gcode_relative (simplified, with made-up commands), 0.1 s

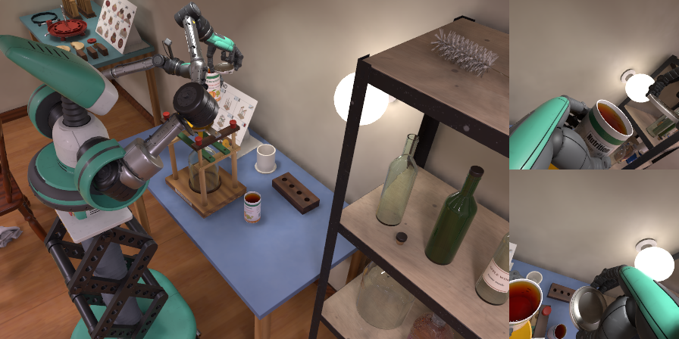R 523 -20 1335, 0 -3 -100, 94 -33 1, 64, tips 15 8 124, 23 87 125, 6 87 125, -10 43 56, -22 42 51. L 525 78 1229, -9 -97 -23, -100 10 -1, 58, tips 16 -14 124, 20 -88 127, 4 -87 126, -13 -86 121, -28 -86 110. Base. Camera -212 -1130 2045, 46 59 -66, 79 -61 1

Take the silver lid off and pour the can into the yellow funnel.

T1 G91 G1 X0.0 Y0.0 Z0.0 A0.0 B0.0 C0.0 S48.8
T2 G91 G1 X0.0 Y0.0 Z0.0 A0.0 B0.0 C0.0 S43.1
M100 (base) -0.7 0.2 0.0
